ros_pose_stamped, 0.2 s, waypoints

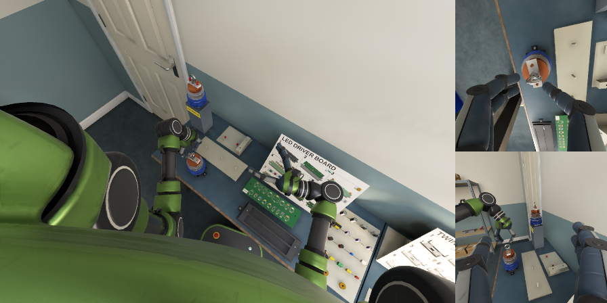R 418 -12 398, 53 85 0, 85 -53 0, 126, tips 0 -75 146, 12 74 147, -12 74 147. L 429 332 217, -9 8 -99, 82 -56 -11, 36, tips 0 27 146, 12 -26 146, -12 -26 147. Camera 92 22 1025, 43 15 -89, 33 -94 0
right_pose: {position: {x: 0.4178, y: -0.0118, z: 0.3977}, orientation: {x: -0.618, y: -0.343, z: -0.619, w: 0.343}}
right_gripper: {position: 0.1261}
right_thumb: {thumb_x: 0.0000, thumb_y: -0.0749, thumb_z: 0.1456}
right_index: {index_x: 0.0115, index_y: 0.0737, index_z: 0.1467}
right_middle: {middle_x: -0.0115, middle_y: 0.0737, middle_z: 0.1467}
left_pose: {position: {x: 0.4290, y: 0.3323, z: 0.2168}, orientation: {x: -0.884, y: -0.464, z: 0.020, w: 0.054}}
left_gripper: {position: 0.0358}
left_thumb: {thumb_x: 0.0000, thumb_y: 0.0269, thumb_z: 0.1456}
left_index: {index_x: 0.0115, index_y: -0.0257, index_z: 0.1463}
left_middle: {middle_x: -0.0115, middle_y: -0.0261, middle_z: 0.1466}

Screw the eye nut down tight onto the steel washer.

right_pose: {position: {x: 0.4185, y: -0.0114, z: 0.3975}, orientation: {x: -0.617, y: -0.342, z: -0.620, w: 0.343}}
right_thumb: {thumb_x: 0.0000, thumb_y: -0.0748, thumb_z: 0.1456}
right_index: {index_x: 0.0115, index_y: 0.0736, index_z: 0.1468}
right_middle: {middle_x: -0.0115, middle_y: 0.0736, middle_z: 0.1468}
left_pose: {position: {x: 0.4329, y: 0.3281, z: 0.2172}, orientation: {x: -0.978, y: -0.161, z: 0.017, w: 0.133}}
left_gripper: {position: 0.0355}
left_thumb: {thumb_x: 0.0000, thumb_y: 0.0264, thumb_z: 0.1454}
left_index: {index_x: 0.0115, index_y: -0.0258, index_z: 0.1463}
left_middle: {middle_x: -0.0115, middle_y: -0.0262, middle_z: 0.1465}
